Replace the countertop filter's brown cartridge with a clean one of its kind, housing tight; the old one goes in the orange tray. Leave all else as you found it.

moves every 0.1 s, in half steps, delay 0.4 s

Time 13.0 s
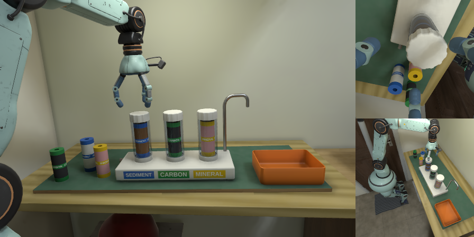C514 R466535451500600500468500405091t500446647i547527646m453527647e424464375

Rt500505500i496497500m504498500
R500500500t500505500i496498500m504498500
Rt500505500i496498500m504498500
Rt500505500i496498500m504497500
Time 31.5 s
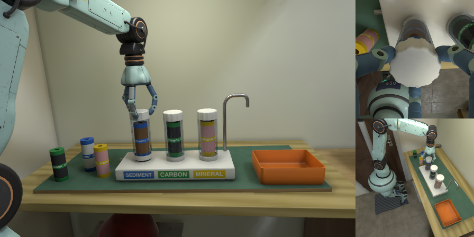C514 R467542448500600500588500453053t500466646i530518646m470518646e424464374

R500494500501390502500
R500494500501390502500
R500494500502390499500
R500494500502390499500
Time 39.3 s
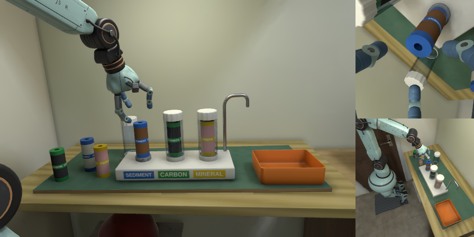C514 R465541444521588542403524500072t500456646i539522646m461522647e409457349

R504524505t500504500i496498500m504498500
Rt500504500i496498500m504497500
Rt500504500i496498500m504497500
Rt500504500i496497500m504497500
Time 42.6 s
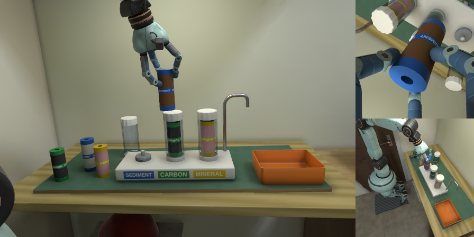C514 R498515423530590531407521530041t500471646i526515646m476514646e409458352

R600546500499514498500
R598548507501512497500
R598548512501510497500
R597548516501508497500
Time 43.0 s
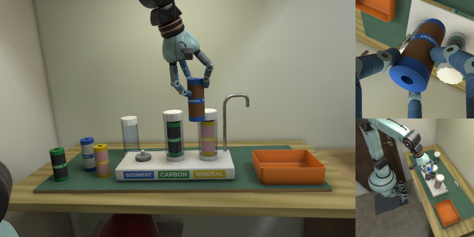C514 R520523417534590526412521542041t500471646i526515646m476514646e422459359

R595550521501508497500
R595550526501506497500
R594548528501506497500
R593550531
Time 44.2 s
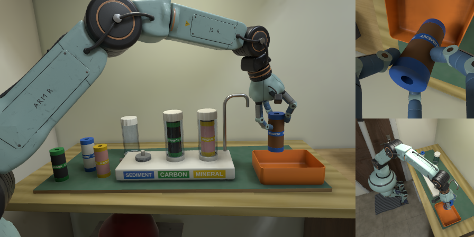C514 R574551429539589522419522554041t500472646i526515646m476514646e471488379

R500518500498500501500
R501536502496500502500
R501548502497500503500
R500550500497500503500
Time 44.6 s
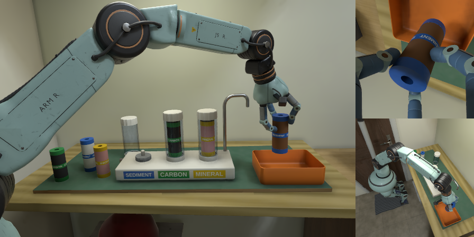C514 R575552430539589522419523554041t500472646i526515646m476514646e472489379

R500550500
R498548501
R498536501
R499522498
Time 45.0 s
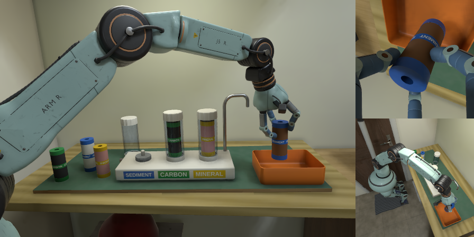C514 R575559430538590520418522553041t500472646i526515646m476514646e474492380

R499512498
R500504500m516490493
hold
hold
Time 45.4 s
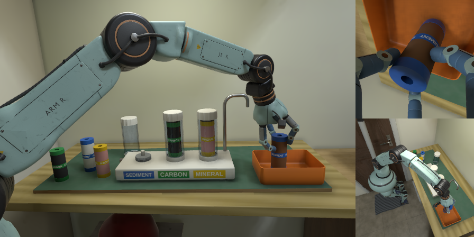C514 R575569430537591520418522553041t500472646i526515646m476514646e474494381

Rt500507498i490495496m508495497
R500500500t500501500i500500501m501500500
Rt500498500i502501500m498501500
R500496500t500496500i504502500m497502500
R501472502t500489500i509505499m491506500
R501444502t500482500i515509499m485509500
R496416500t500486500i512507500
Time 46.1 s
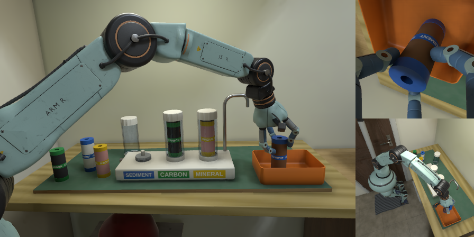C514 R575569430537591520418522553044t500470646i527515647m474515646e474494381

R488400498498500501500i507504500m492505500
R472398496
R454408493499498503500t500500501
R432426487497496503500
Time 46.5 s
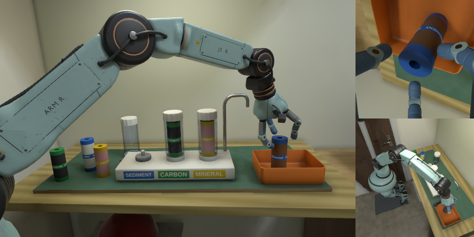C514 R574556430538591520418522553076t500453646i540523646m460523646e473491380

R419440486497494503500
R404456492497492503500
R398470499497488503500
R394482505495484504500
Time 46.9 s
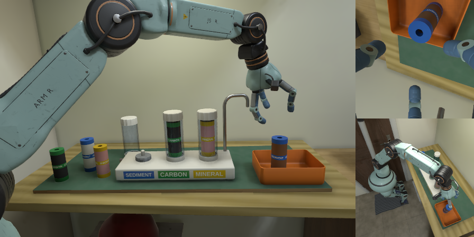C514 R563537428536591519417522551078t500452647i541523646m459524646e464482377

R392490510495482504500
R391494514496480506500
R392498516496480506500
R394502520498478505500
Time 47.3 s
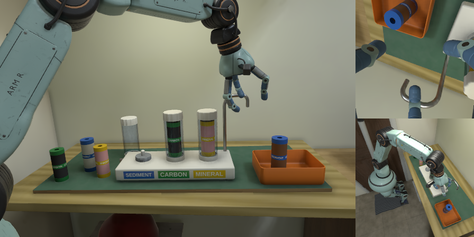C514 R540531428533592520412522542078t500453647i541523646m459524646e447470373

R394504520497478503500
R392504521497478503500
R394504522500478504500
R394506522500478504500
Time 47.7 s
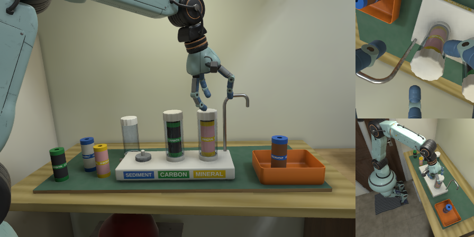C514 R520531431528594522407520530078t500453647i541523646m459524646e432463368

R395508524500478504500
R395510524499476503500
R395510524499476503500
R393510524500476504500
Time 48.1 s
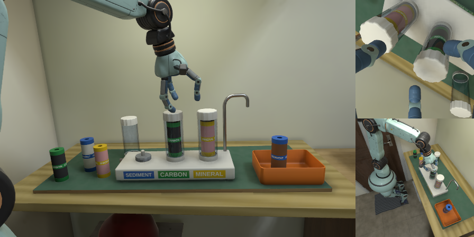C514 R493533437521594526403519512078t500453647i541523646m459524646e420459361

R395510524502476504500
R394510526501476502500
R394510526501476502500
R393510524503476503500
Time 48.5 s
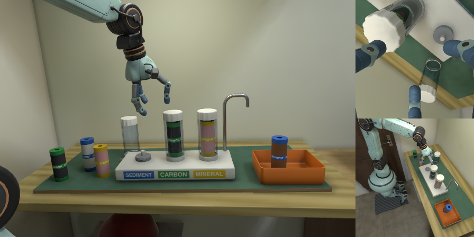C514 R473535441516595528402518496078t500453647i541523646m459524646e413458355

R395510524503476503500
R396508526503476503500
R396512526503478501500
R402516525503478501500
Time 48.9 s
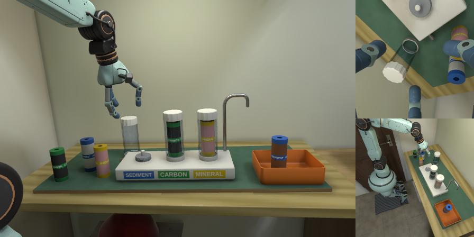C514 R449537447511594531404518479078t500453647i541523646m459524646e410457349

R413524521503480503500
R433542517503484503500
R455554512503490501500
R476552505
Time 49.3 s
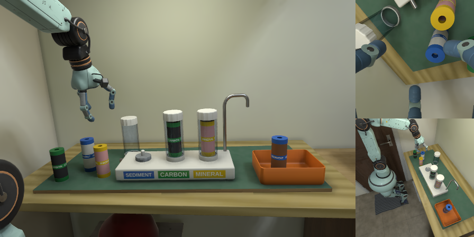C514 R427539452505594534409518464078t500453647i541523646m459524646e412457348

R490542502503498501500
R498524501
hold
R500500500
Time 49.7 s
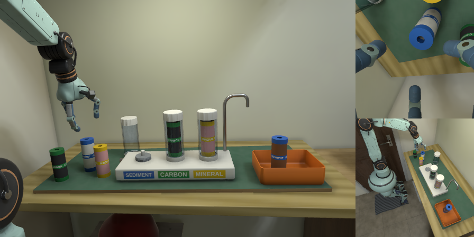C514 R416551455502593536412518457078t500453647i541523646m459524646e413457352

hold
R500504500t500505500i496498501m504497501
R502524506
R506546510t500505499i496498500
R505562513t500506500i495498500m504498500
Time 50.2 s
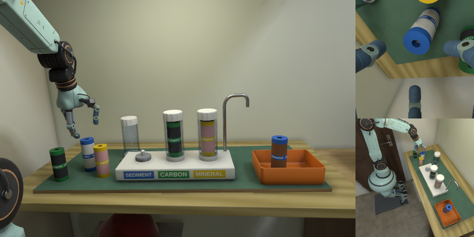C514 R416552455501593537412519457078t500453647i541523646m459524646e413458353

R503564512t500505500i495498500m505498500
R502556510502502499500t500505500i496498500m505498500
R501544508t500505500i496497500m505497500
R500526504t500505500i496497500m505497500
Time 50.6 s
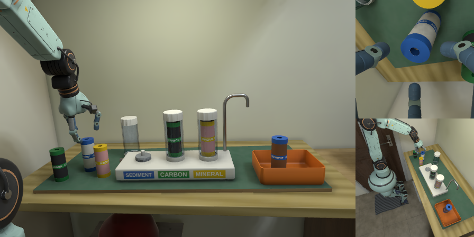C514 R417563457501593537412518456066t500460647i536521647m464521647e413459359

Rt500505500i496497500m505497500
Rt500505500i495497500m505497500
Rt500505500i495498500m505497500
Rt500505500i495498500m505497500
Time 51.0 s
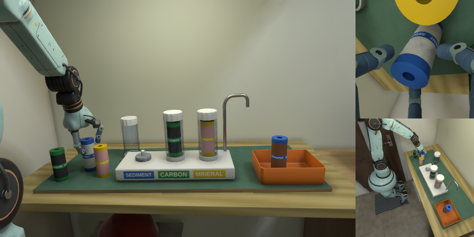C514 R417571459502593538412519457054t500466647i531518647m470518647e413460365

Rt500505500i495497500m505497500
Rt500500499i500499500m505497500
Rt500504498i495496498m505497498
R500500500t500510496i487492494m512493494
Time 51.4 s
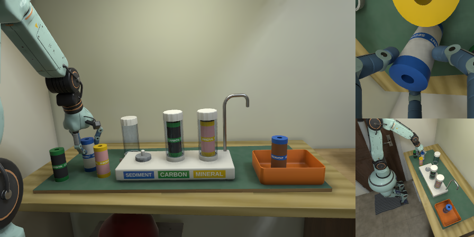C514 R417571458502593538412519457044t500471647i527516647m474515647e413460365

Rt500517494i480489491m518490491
Rt500517494i480489491m518489491
hold
hold
R500474500i481488491
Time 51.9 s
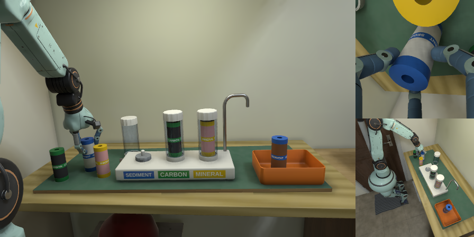C514 R417571458502593538412519457040t500472646i526515646m477514646e413460365

R503444501
R507418501498502501500
R515404505
R530406509498506501500
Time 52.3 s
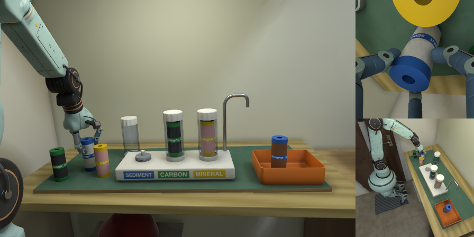C514 R417570458502593537412519457039t500473646i525515646m478514646e413460364

R544418512498510501500
R561438516498514501500
R575456519498516501500
R587474512497520499500
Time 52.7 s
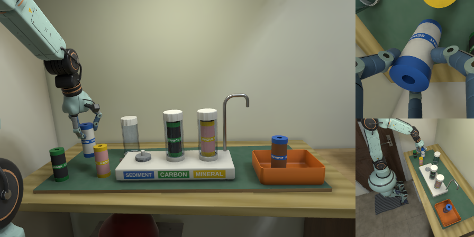C514 R420550459502593537410518459039t500473646i525515646m478514646e413458356

R597486499499524498500
R599498477500526500500
R594508459500524500500
R583516451499522498500
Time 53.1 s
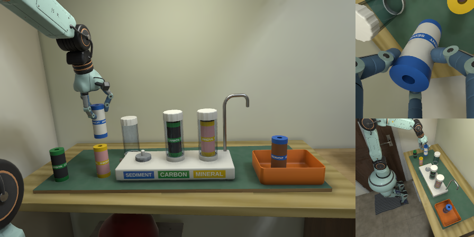C514 R433540462505594535407517468039t500473646i525515646m478514646e414459359

R574520448499522498500i482487491m517488491
R559522454499518498500
R542524465499512498500
R525528481499508498500
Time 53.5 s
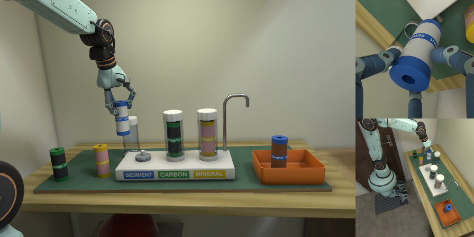C514 R456540455511594533402516487039t500473646i525515646m478514646e414459358

R510530492
R503520497
hold
R500500500m516487492
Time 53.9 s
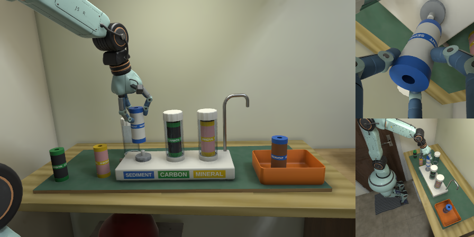C514 R466546448515594532401517497039t500473646i526515646m478514646e414458357

hold
hold
R501504502
R501508502
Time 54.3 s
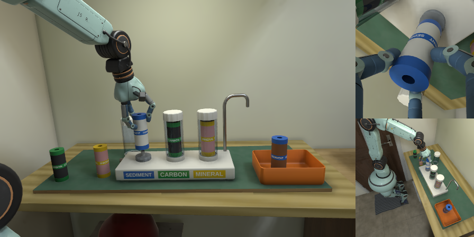C514 R467549447516594531402517497039t500473646i526515646m478514646e415459358

R499510503
R498510501
R499512498
R499512498
R500510500
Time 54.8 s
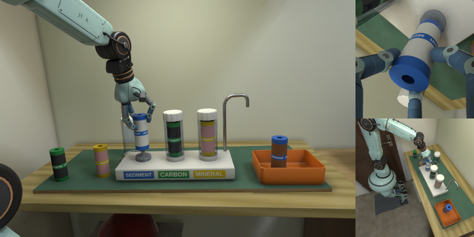C514 R467550448516594531402517497039t500472646i526515646m477513646e415459359

R500510500
R500510500
R500510500
R500508500
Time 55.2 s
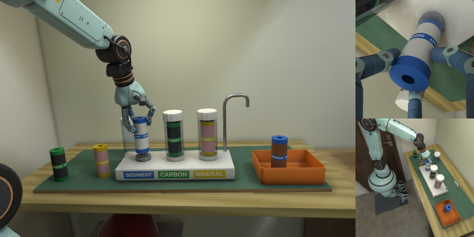C514 R467552447516594531402517497039t500472646i526515646m477513646e416459360

R500510500
R500510500
R500510500
R499508498
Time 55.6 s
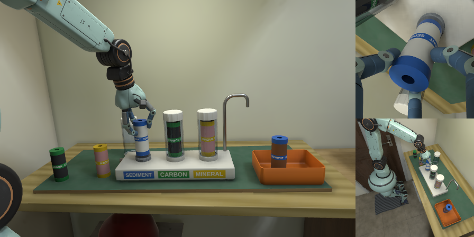C514 R467555448516594531402517497039t500472646i526515646m477513646e416459360

R500500500
R500498500
hold
hold
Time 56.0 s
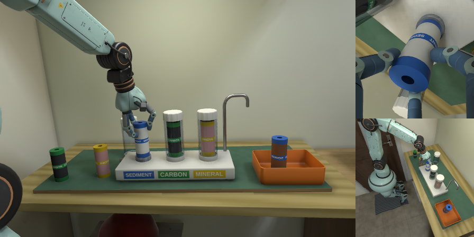C514 R467556448516594532402517497039t500472646i525515646m477513646e416459361

hold
Ri483487493
R500500500t500511496i489491495m511492495
Rt500502499i497498499m503498499
Rt500498500i501501500m499501500
Rt500497500i503502500m497502500
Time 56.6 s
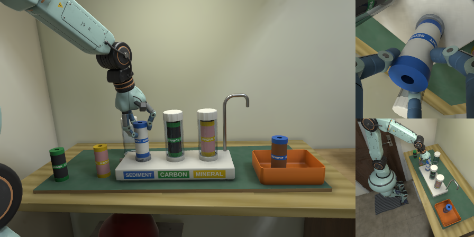C514 R467556448516594531402517497039t500472646i525515646m477513646e416459361

R500492500t500494500i506503500m493504500
R500466500498498501500t500480500i518510500m481511500
R500436500496498500500t500477500i519511500m478513500
R499410503496496500500m483510500
R497396508494494500500t500492500i507504500
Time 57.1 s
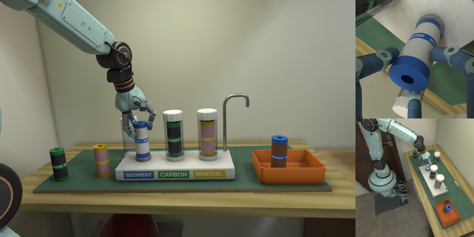C514 R467556448516594531402517497045t500469646i527516646m475514646e416459361

R491398519489490500500
R483412533489484500500
R475438549487480501500
R467466561486476502500
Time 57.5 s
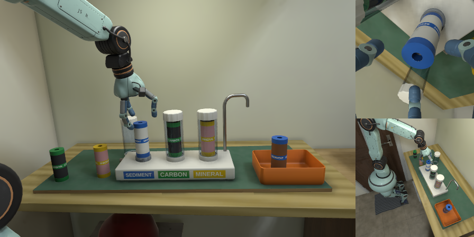C514 R466537448515595528402517494091t500446647i546527646m454527647e414458357

R461494579484470502500
R460518588483468505500
R465540592481468506500
R469556588481470506500
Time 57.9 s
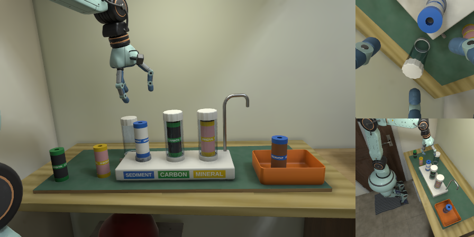C514 R461523457511597521404516478092t500446647i547527647m453527647e418460365

R476564577485474506500
R483562559487478505500
R492550534491484504500
R495538515495490504500
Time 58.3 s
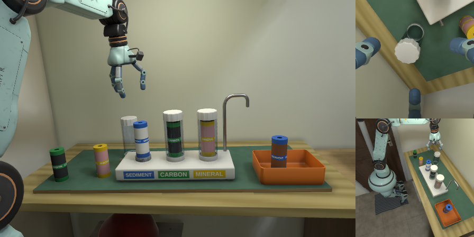C514 R453530476504600508411507455092t500446647i547527647m453527647e424471388

R499520503
R500506500
R500500500500500500500
hold
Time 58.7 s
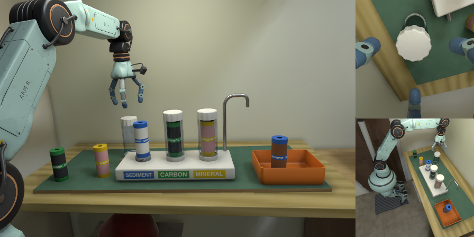C514 R451540484501600501417501444092t500446647i547527647m453527647e426480400

hold
R502516499t500505500i496497500m504498500
R502534499
R501546502t500505500i496497500m504498500
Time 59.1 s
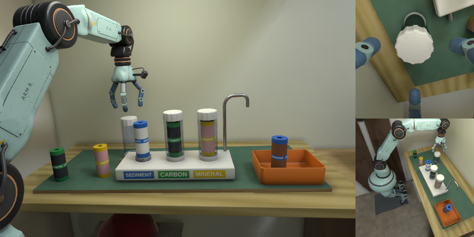C514 R450542484500600500418500443092t500446647i547527647m453527647e426480401

R501548502t500505500i496498500m504497500
R500542500t500505500i496498500m504497500
R499532498t500505500i496498500m504497500
R500516500t500505500i496498500m504498500
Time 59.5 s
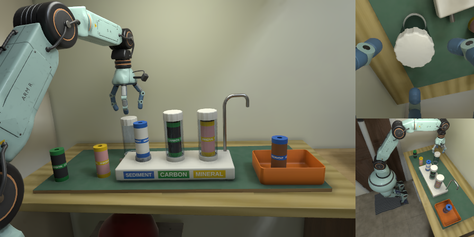C514 R451547484500600500418500443085t500450647i544525647m456526647e426481401

Rt500505500i496498500m505498500
Rt500505500i496498500m505498500
Rt500505500i496497500m504498500
Rt500505500i496497500m504497500
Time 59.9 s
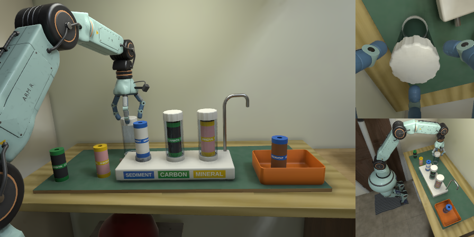C514 R451555484500600500418500443075t500455647i540523647m460523647e426481402

Rt500505500i496497500m504497500
Rt500506500i495498500m504497500
Rt500506500i495498500m505498500
Rt500506498i492496498m507496498
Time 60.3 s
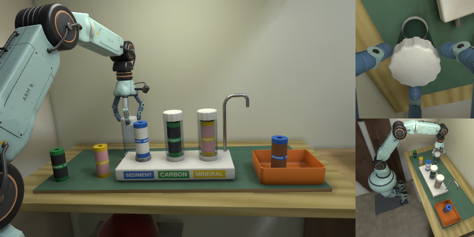C514 R451555485500600500418500443063t500462647i535520647m465520647e426481402

Rt500519493i476486490m524486490
Rt500530486i463478479m538478479
R500500500t500534483i459475474m541476474
Rt500533484m540477475
hold
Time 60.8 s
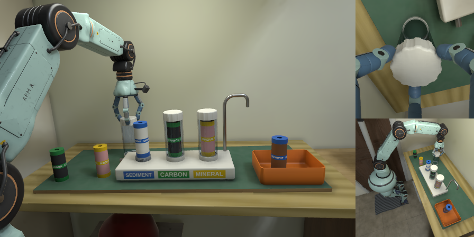C514 R451555485500600500418500443055t500466647i532519647m468518646e426481402

R500494500
R500470500500498500500
R500442500500496500500
R500412500500494500500
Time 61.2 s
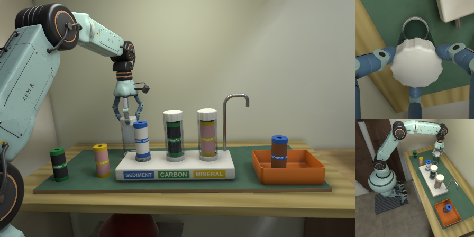C514 R451555485500600500418500443053t500468646i531518646m469518646e426481402

R501392497500492500500
R506388489500492500500
R512392476498492501500
R519402456498490501500
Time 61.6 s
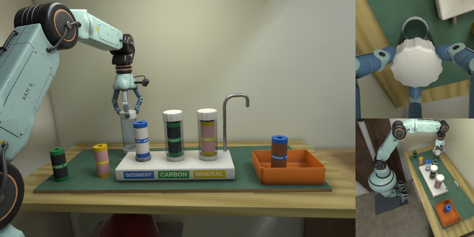C514 R451541485500600500420500440053t500468646i531518646m470518646e426481401

R529418438500490500500
R536432420500492500500
R541446410500492500500
R543458409497492499500
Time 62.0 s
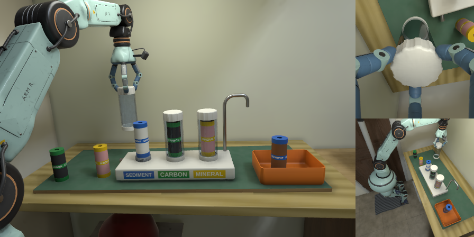C514 R453521479500600500423500436053t500468646i531518646m470518646e428479399

R540466414497494499500
R533478428498496501500
R523488445500496500500
R515506468499496498500
